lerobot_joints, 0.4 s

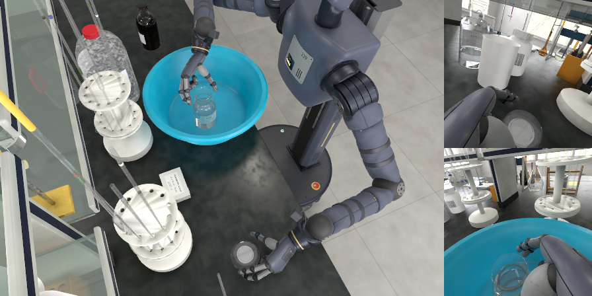R joints 67 56 -62 131 -114 54 -100, 449 -52 152, -12 66 -74, 98 18 0, 91, tips 15 -6 124, 24 100 125, 6 99 126, -10 41 63, -21 39 57. L joints -21 44 30 112 -130 39 -117, 506 476 40, 66 -49 -57, -64 -76 -9, 96, tips 16 15 122, 23 -105 124, 6 -103 125, -10 -41 61, -21 -40 55. Torso joints 633. Camera 655 622 997, -19 -46 -87, -92 38 0
{"right_j1.pos": 66.5, "right_j2.pos": 56.0, "right_j3.pos": -62.3, "right_j4.pos": 131.2, "right_j5.pos": -114.1, "right_j6.pos": 54.2, "right_j7.pos": -99.9, "right_grip.pos": 94, "right_thumb_x.pos": 15.0, "right_thumb_y.pos": -6.3, "right_thumb_z.pos": 124.3, "right_index_x.pos": 23.7, "right_index_y.pos": 99.7, "right_index_z.pos": 125.4, "right_middle_x.pos": 6.5, "right_middle_y.pos": 99.0, "right_middle_z.pos": 125.7, "right_ring_x.pos": -10.1, "right_ring_y.pos": 40.6, "right_ring_z.pos": 62.7, "right_little_x.pos": -21.3, "right_little_y.pos": 39.2, "right_little_z.pos": 56.8, "left_j1.pos": -20.6, "left_j2.pos": 43.8, "left_j3.pos": 29.6, "left_j4.pos": 111.9, "left_j5.pos": -129.7, "left_j6.pos": 39.2, "left_j7.pos": -117.3, "left_grip.pos": 100, "left_thumb_x.pos": 15.9, "left_thumb_y.pos": 14.7, "left_thumb_z.pos": 121.9, "left_index_x.pos": 23.2, "left_index_y.pos": -105.2, "left_index_z.pos": 124.2, "left_middle_x.pos": 5.9, "left_middle_y.pos": -102.5, "left_middle_z.pos": 124.9, "left_ring_x.pos": -9.6, "left_ring_y.pos": -41.1, "left_ring_z.pos": 61.3, "left_little_x.pos": -21.4, "left_little_y.pos": -39.8, "left_little_z.pos": 55.5, "t1.pos": 632.7}

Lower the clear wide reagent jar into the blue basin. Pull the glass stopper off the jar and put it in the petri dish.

{"right_j1.pos": 70.0, "right_j2.pos": 59.4, "right_j3.pos": -59.2, "right_j4.pos": 130.2, "right_j5.pos": -105.1, "right_j6.pos": 55.4, "right_j7.pos": -104.4, "right_grip.pos": 95, "right_thumb_x.pos": 15.3, "right_thumb_y.pos": -5.9, "right_thumb_z.pos": 123.5, "right_index_x.pos": 23.7, "right_index_y.pos": 99.7, "right_index_z.pos": 124.8, "right_middle_x.pos": 6.4, "right_middle_y.pos": 99.8, "right_middle_z.pos": 125.6, "right_ring_x.pos": -10.1, "right_ring_y.pos": 40.7, "right_ring_z.pos": 65.4, "right_little_x.pos": -21.3, "right_little_y.pos": 39.2, "right_little_z.pos": 58.8, "left_j1.pos": -25.6, "left_j2.pos": 45.6, "left_j3.pos": 36.3, "left_j4.pos": 113.9, "left_j5.pos": -124.1, "left_j6.pos": 40.5, "left_j7.pos": -118.8, "left_grip.pos": 100, "left_thumb_x.pos": 14.9, "left_thumb_y.pos": 9.7, "left_thumb_z.pos": 123.9, "left_index_x.pos": 24.2, "left_index_y.pos": -103.3, "left_index_z.pos": 125.2, "left_middle_x.pos": 5.8, "left_middle_y.pos": -104.0, "left_middle_z.pos": 124.7, "left_ring_x.pos": -9.6, "left_ring_y.pos": -41.1, "left_ring_z.pos": 63.3, "left_little_x.pos": -21.5, "left_little_y.pos": -39.8, "left_little_z.pos": 57.8, "t1.pos": 632.8}
